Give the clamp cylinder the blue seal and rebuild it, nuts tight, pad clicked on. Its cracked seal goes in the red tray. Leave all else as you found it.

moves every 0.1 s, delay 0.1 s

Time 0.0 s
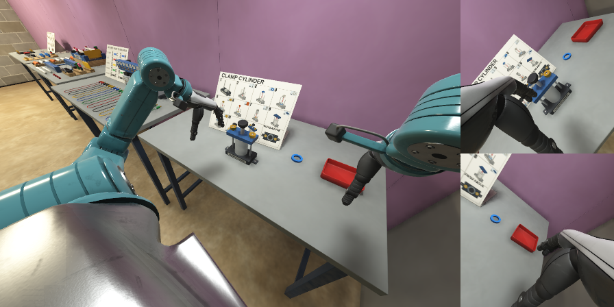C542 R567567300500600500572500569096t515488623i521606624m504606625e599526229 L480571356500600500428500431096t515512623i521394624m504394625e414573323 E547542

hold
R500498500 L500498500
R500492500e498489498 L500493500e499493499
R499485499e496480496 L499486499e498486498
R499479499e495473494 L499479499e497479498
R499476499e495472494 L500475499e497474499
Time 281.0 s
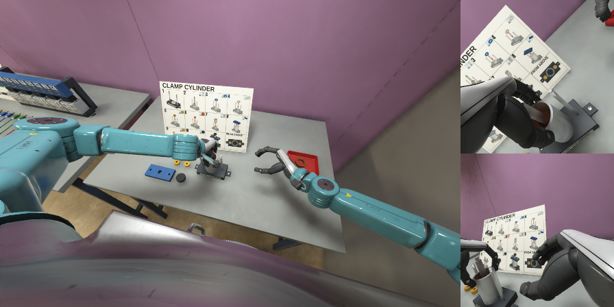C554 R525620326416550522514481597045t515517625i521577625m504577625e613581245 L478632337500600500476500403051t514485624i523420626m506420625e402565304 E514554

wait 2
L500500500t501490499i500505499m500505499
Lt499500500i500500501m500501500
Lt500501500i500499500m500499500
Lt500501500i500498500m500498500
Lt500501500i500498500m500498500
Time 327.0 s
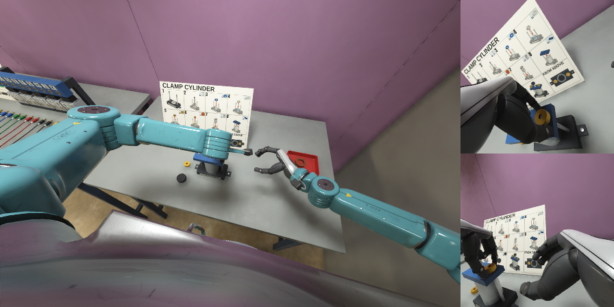C554 R525620326416550522514481597045t515517625i521577625m504577625e613581245 L490623335500600500519500402019t515477625i515429625m507456574e422565314 E514554

L501500500500501500500t500493500i500505500
L500501500500502500500
L500501500500503500500t500493500i500506500
L500500500500505500500t500499499
L500500500500510500500t500493498i501506499m500500499
L499501500500517500500t501487496i502512496m500500497
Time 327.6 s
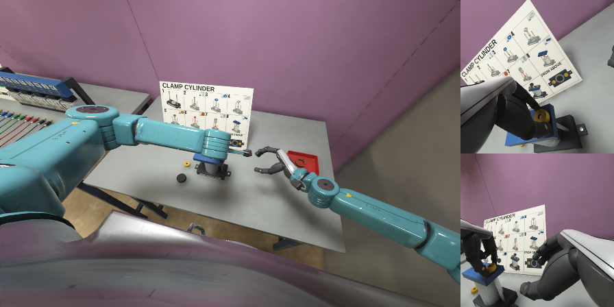C554 R525620326416550522514481597045t515517625i521577625m504577625e613581245 L490623335500600500514500401012t515472625i515434626m507456574e421565313 E514554

L500501500500531500500t501483495i503515495e474484496
L500500500500546500500m500500497
L500500500500553500500i502515495m500500497
L500500500499554500500t501483495m500500497e470474493
L500500500499549499500m500500497
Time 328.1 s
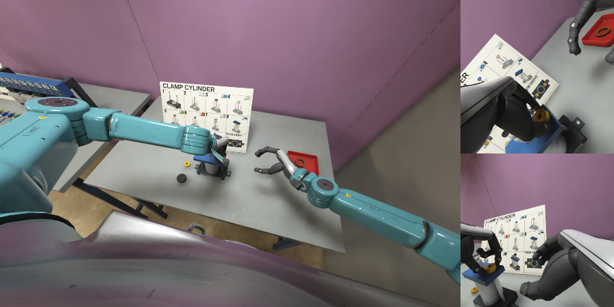C554 R525620326416550522514481597045t515517625i521577625m504577625e613582245 L490624335499600500453500412010t516470624i516435625m507456570e408557311 E514554

L500500500499544499500e495467504
L500500500499539499500t500484495m500500497
L500500500500532499500
L500500501500527500500m500500497
L500500501500525500500e507497504
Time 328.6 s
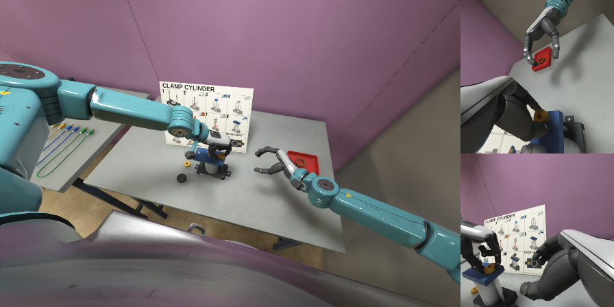C554 R525620326416550522514481597045t515517625i521577625m504577625e613581245 L490623335500600500405500469009t515470624i515435625m507456566e405541312 E514554

L500500501500527500500e501518499
L500500500500533500500m500499499e501533497
L500500500500539500500e510534500
L500500500500544500500
L500499500499549500500
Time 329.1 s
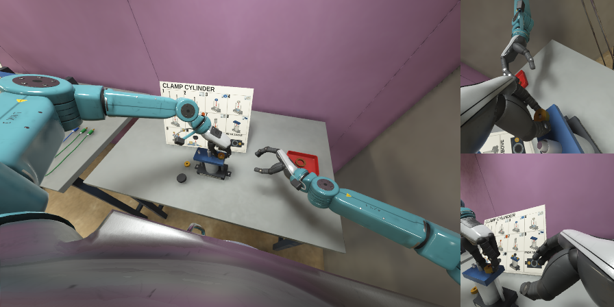C554 R525620326416550522514481597045t515517625i521577625m504577625e613581246 L490623335499600501403499524010t516470624i515435625m507455563e409550313 E514554

L500499500499553500500
L501500500500555500500e551504513
L501499500500555501500
L500499499500555501500
L500499499500556501500e550493504
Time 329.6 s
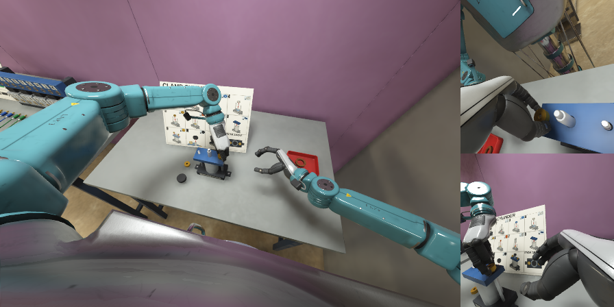C554 R525620326416550522514481597045t515517625i521577625m504577625e613581245 L490623335501600500462500592010t516470624i515435625m507455563e431554319 E514554

L500499499500556501500
L500499499501555501500
L500499500501555501500e528492499
L500499500500545502500
L500499500500524502500
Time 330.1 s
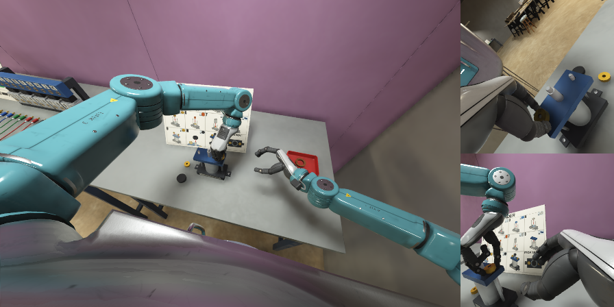C554 R525620326416550522514481597045t515517625i521577625m504577625e613582245 L490624335502600500557499582010t516470624i515435625m507455563e451551320 E514554

hold
hold
Lt499485495i503516495
hold
L500499499500501500500
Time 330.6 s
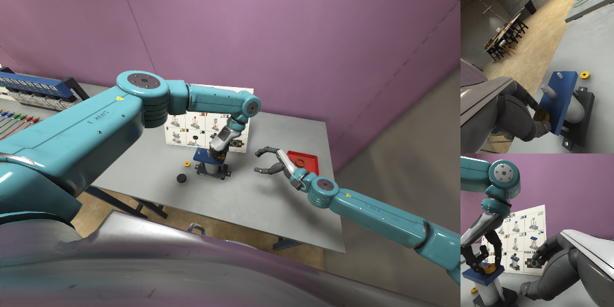C554 R525620326416550522514481597045t515517625i521577625m504577625e613582245 L490624335500600500573500569010t516470624i515435625m507455563e454550320 E514554

L499498499
hold
hold
L500499499500498500500t500487497i502512497
L500499500500492500500t500495499i501505499
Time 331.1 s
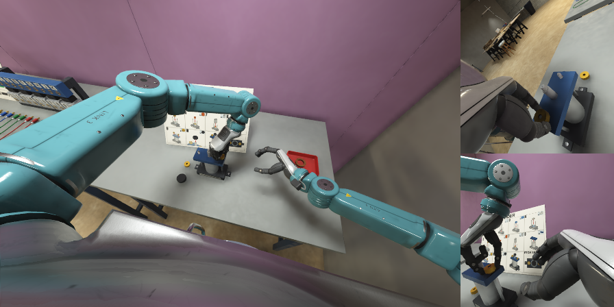C555 R525620326416550522514481597045t515517625i521577625m504577625e613582245 L490623335500600500573500568010t515471624i516435625m507455563e453550320 E514554

L500499500500474500500t500501500i500499500
L500499499500456500500t500501500e481504501
L500499499500446500500t501502500i500498500
L499499501500444500500t501501500i500498500
L499500500500443500500t501502500i500497500e455502499
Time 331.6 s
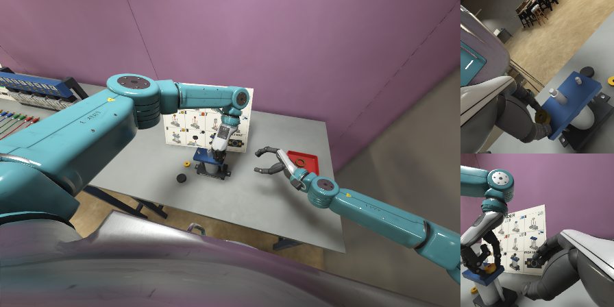C554 R525620326416550522514481597045t515517625i521577625m504577625e613581245 L490623335500600500526500597015t514474625i516433625m507455563e446552320 E514554

L500501500500443500500
L500500500500443499500t500503500m500501505
L499501500500444499500i499499500m500502507e445497489
L499500500500444499500m500502507
L500500499500445499500m499500506
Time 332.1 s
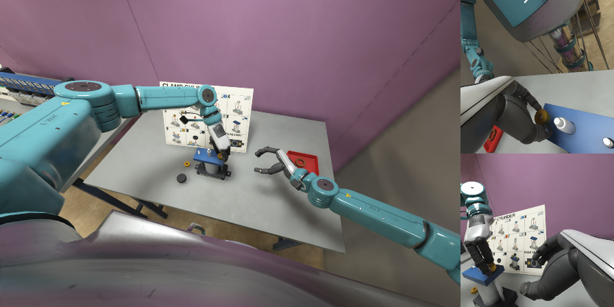C554 R525620326416550522514481597045t515517625i521577625m504577625e613582245 L490623335499600500431499572018t515477625i516430625m507457567e421553317 E514554

L500500499500453499500e469484490
L500500499500462499500
L499500500501467499500
L499501499501469499500m500500501
L500500498500470499500e490497495
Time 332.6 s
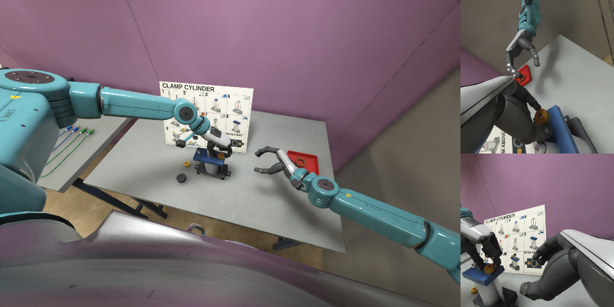C554 R525620326416550522514481597045t515517625i521577625m504577625e613581245 L490623335499600500400499499018t515476624i515429625m506457573e406545313 E514554

L501500498499470499500
L501500499500470500500
L501500500500465500500
L500500501500457500500
L500499502501450500500
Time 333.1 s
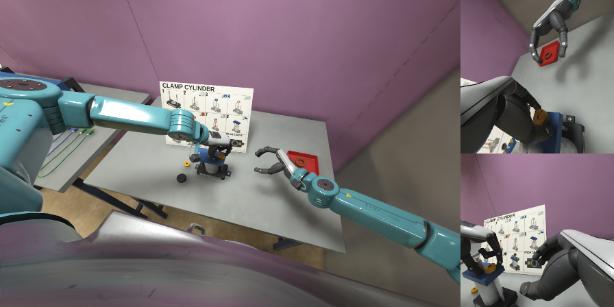C554 R525620326416550522514481597045t515517625i521577625m504577625e613581245 L490623334499600499416499446019t515477625i515429625m506457574e403549310 E514554

L501499501501446500500e525526506
L501499500501444500500
L501500500501443500500
L501500500501454501500e541520508
L500501499500475501500
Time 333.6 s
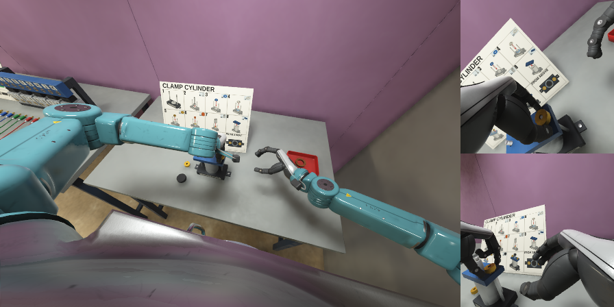C554 R525620326416550522514481597045t515517625i521577625m504577625e613581245 L490623335501600499497499400019t515477625i515429625m506457574e416564312 E514554

hold
hold
hold
L501500500
hold
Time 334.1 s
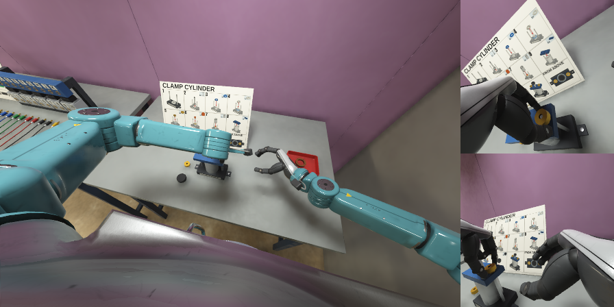C554 R525620326416550522514481597045t515517625i521577625m504577625e613581246 L490623335500600500519500402019t515477625i515429625m506457574e422566313 E514554

hold
L501501500
hold
hold
hold
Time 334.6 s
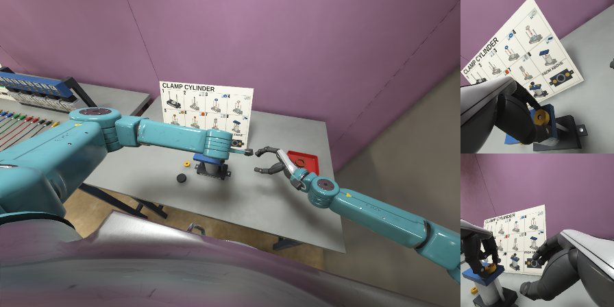C554 R525620326416550522514481597045t515517625i521577625m504577625e613581245 L490623335500600500519500402019t515477625i515429625m506457574e422566313 E514554

L499500500500501500500t500494500i500505500
L499500500500502500500
L499500500500503500500i500505500
L499500500500505500500t500495500i500505500
L500500500500510500500t500495499i500505499
L500500500500517500500t501487496i502513496m500499498
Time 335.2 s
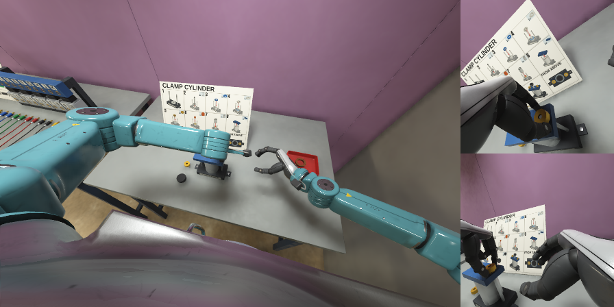C554 R525620326416550522514481597045t515517625i521577625m504577625e613581245 L490623335500600500514500401012t515472625i515434626m506457574e421566313 E514554

L499500501500531500500t501480493i503520493m500500497e473485496
L499500500500546500500t501479492i503521492m500500497
L500500500500553500500t501478492i504522492m500500497e463474491
L500500500500554499500m500500497
L499500500499549499500t501479493m500500497
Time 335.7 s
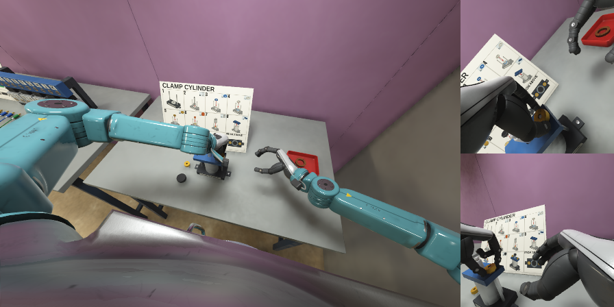C554 R525620326416550522514481597045t515517625i521577625m504577625e613581245 L490623335499600500453499412009t516470624i515435625m506457570e407558310 E514554

L500500499499544499500m500500497e494468504
L500500499499539500500
L500500500499533500500m500500497
L499500500500528500500
L499499501500526500500e507497504
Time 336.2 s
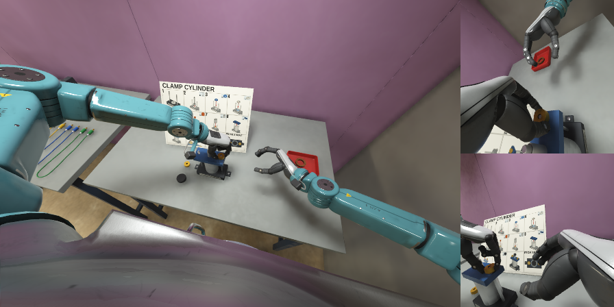C555 R525620326416550522514481597045t515517625i521577625m504577625e613581245 L490623335499600499405499470009t515470624i516435625m506456566e405542312 E514554

L500500501500528500500m500499498e503517500
L500500500500534500500e505531499
L500500500500540500500
L500500500500546500500
L500499499500551500500
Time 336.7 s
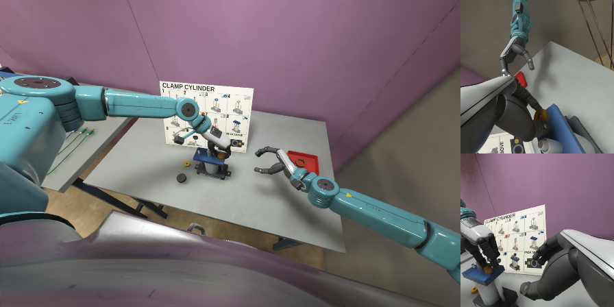C554 R525620326416550522514481597045t515517625i521577625m504577625e613581246 L490623335500600500403500526009t516470624i516435625m506455563e409550313 E514554

L500499499500554500500
L500500500500555500500e551502512
L500499500500555501500
L500499499501555501500e552496507
L500499499501555501500e548493504
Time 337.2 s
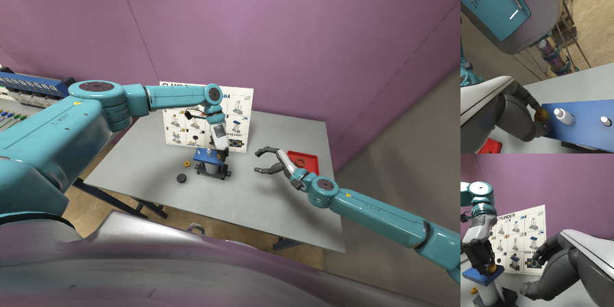C554 R525620326416550522514481597045t515517625i521577625m504577625e613581245 L490624335501600500466501594009t515470624i516435625m506455563e432554319 E514554

L499499500501555501500
L499499500501555501500e534492499
L499499500501554501500
L499499500501541501500
L499499500501520501500
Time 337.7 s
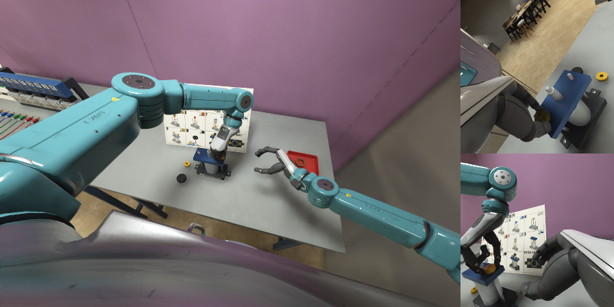C554 R525620326416550522514481597045t515517625i521577625m504577625e613581245 L490624335501600499560500580010t516471624i516436625m506455563e452551320 E514554

hold
hold
L499499500501515500500e503493501
L499499500501527500500
L499499500501521500500
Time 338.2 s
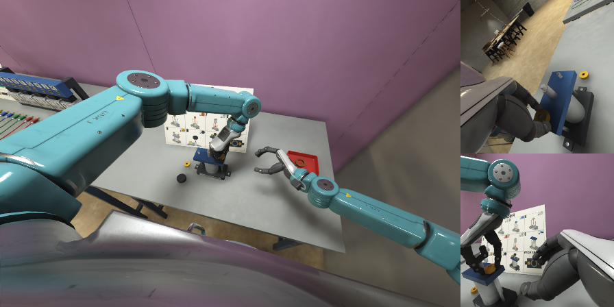C555 R525620326416550522514481597045t515517625i521577625m504577625e613582245 L490624335500600499578500562010t516471624i516436625m506455563e454550320 E514554

hold
hold
Lt501483495i501516495
Lt500494499i500505499
Lt500501500i501500500
Lt500501500i501499500
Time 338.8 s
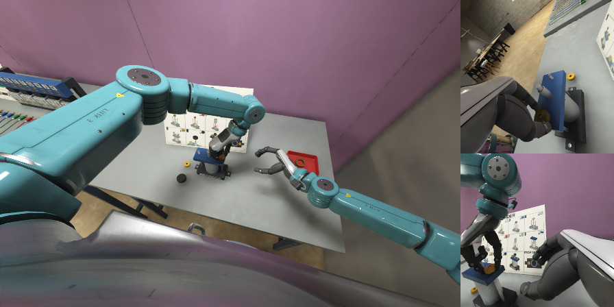C554 R525620326416550522514481597045t515517625i521577625m504577625e613582245 L490624335500600500588500547011t516472625i515435625m506455563e454548320 E514554

Lt501501500i501498500
Lt500501500i500498500
Lt500505500i500494500m500500502
Lt499509499i499493500m500501506
Lt499506500m500500506
Li499497500m500500506
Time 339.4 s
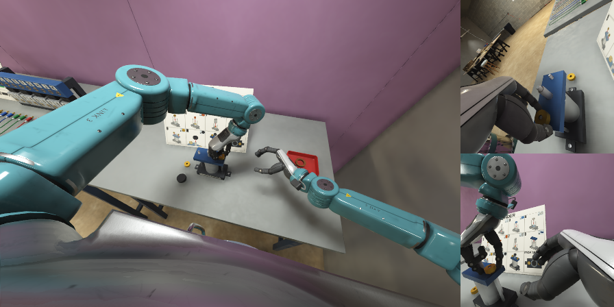C554 R525620326416550522514481597045t515517625i521577625m504577625e613582245 L490623335500600500588500547020t516478625i516429625m506456565e454548320 E514554

Lm500500506
hold
L500500500500496500500
L500500500500477500500
L500500500500456500500
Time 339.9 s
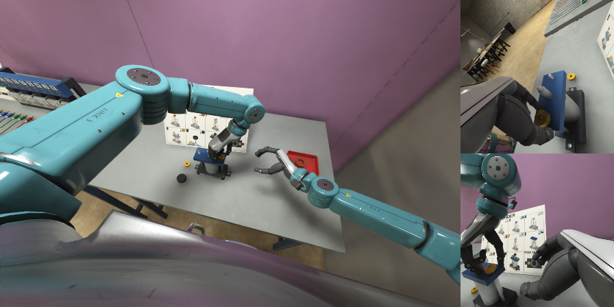C554 R525620326416550522514481597045t515517625i521577625m504577625e613582245 L490623335500600500587500549025t515481625i515426625m506456574e454548320 E514554

L500501500500446500500e485509501
L499500501500444500500
L500500500500443499500e466505502
L500500500499443499500
L499500500499443499500e452502498
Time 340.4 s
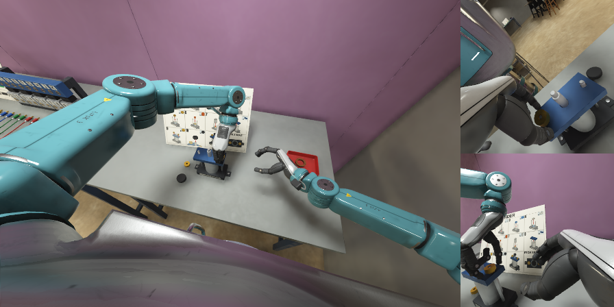C554 R525620326416550522514481597045t515517625i521577625m504577625e613581245 L490623335500600501513499599025t515481625i515426625m506456574e444552320 E514554

L499500500500443500500
L500500500500444500500
L500500500500444499500e447495487
L500500499501444499500
L500500499501446499500e462482488
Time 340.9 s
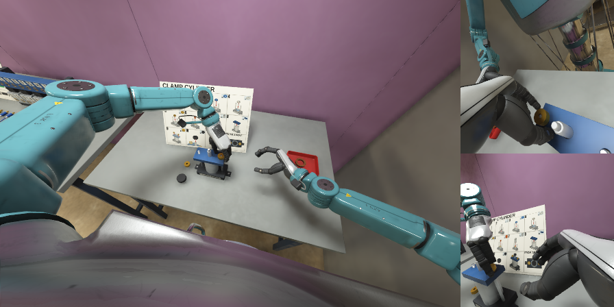C554 R525620326416550522514481597045t515517625i521577625m504577625e613581245 L490623335499600500422499562025t515481625i515426625m506456574e418552317 E514554

L500499499501456499500
L498500497500465499500t504502500
L497501498500470499500t504504500
L498501498500472499500t503504500e491494496
L501500498500471499500e489513492
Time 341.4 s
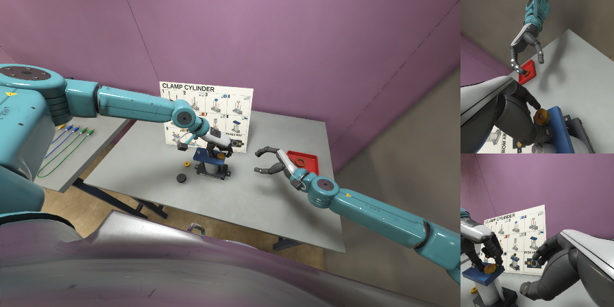C554 R525620326416550522514481597045t515517625i521577625m504577625e613582246 L489623335499600500401499490023t515480624i515426625m506456574e406543313 E514554

L502500498500468499500t499500500e487530488
L501500500501466500500e490537487
L500493502501470500500e494531489
L500480502501476499500e497514494
L497470502500481500500e497500498
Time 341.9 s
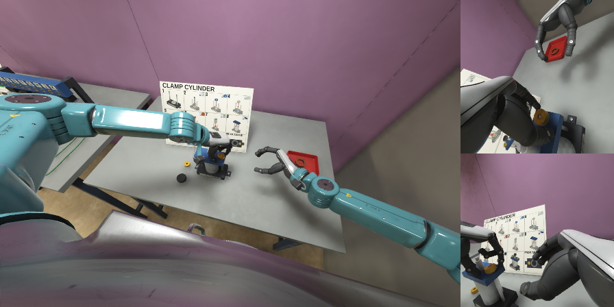C554 R525620326416550522514481597045t515517625i521577625m504577625e613581245 L490622335499600500421499439025t515481624i515426625m506456574e401555307 E514554

L491463502500484500500e494489499
L478469505500485500500
L462484509500484500500
L452496511500484500500
L450500511500484500500
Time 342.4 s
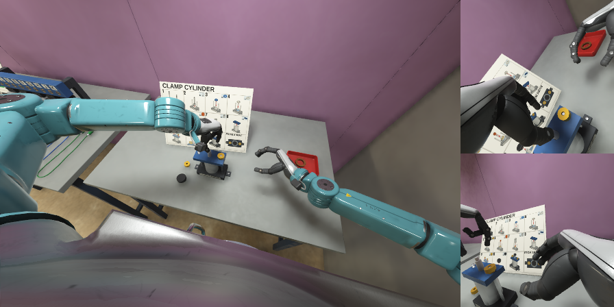C554 R525620326416550522514481597045t515517625i521577625m504577625e613581245 L480608337500600500444500417025t515481624i515426625m506456574e394552303 E514554

L450503512500484501500
L451508512500484501500
L456518511500484500500
L464531509500484500500
L475541506500484500500e500509497
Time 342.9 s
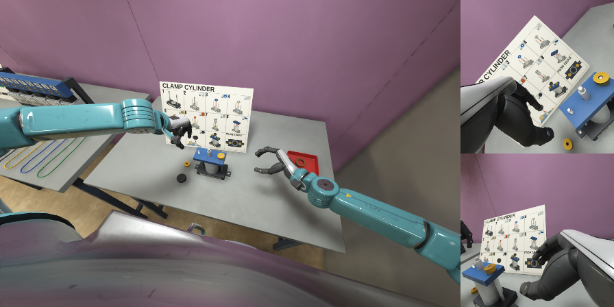C554 R525620326416550522514481597045t515517625i521577625m504577625e613581245 L455612343500600500471500404025t515481624i515426625m506456574e381549290 E514554

L487547503500484500500
L495550501500488501500
L498551500500494501500
L500545500
L500534499
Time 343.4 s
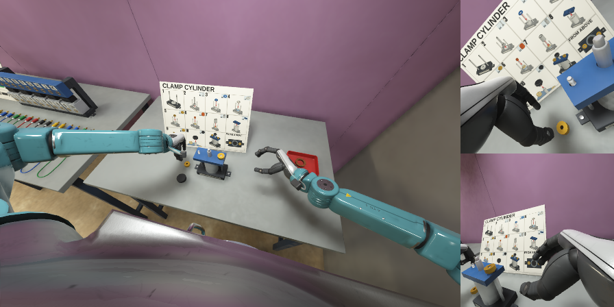C554 R525620326416550522514481597045t515517625i521577625m504577625e613581245 L447636345500600499493499400025t515481624i515426625m506456574e385558291 E514554

L500521499
hold
hold
hold
L500500500
L500502500
